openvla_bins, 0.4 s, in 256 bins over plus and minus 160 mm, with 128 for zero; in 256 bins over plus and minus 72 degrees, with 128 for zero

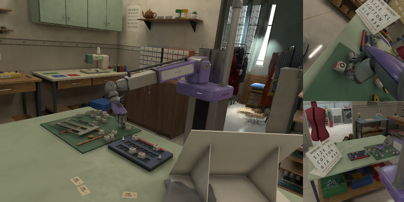R -178 139 1248, -8 96 27, 66 26 -70, 7, tips 15 29 122, 15 66 123, 6 36 87, -9 31 78, -18 32 70. Base. Camera 518, 8 -96 -27

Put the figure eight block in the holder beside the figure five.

128 128 128 128 128 128 0 128 131 127 128 126 128 128 127 125 128 127 125 129 128 126 128 128 128
